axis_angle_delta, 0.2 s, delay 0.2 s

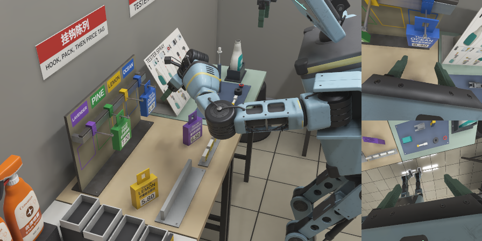R 357 -243 445, 0 0 -100, 0 -100 0, 110. L 659 64 213, 58 -9 -81, -15 -99 0, 70. Base. Camera 127 1355 997, 29 -78 -55, -94 -34 -2

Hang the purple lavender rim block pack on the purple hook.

right position: 0.0 0.0 0.0
left position: -8.7 0.2 -3.9; rotation: 0.01 0.10 -1.00 8.0
base: 0.0 0.0 0.0
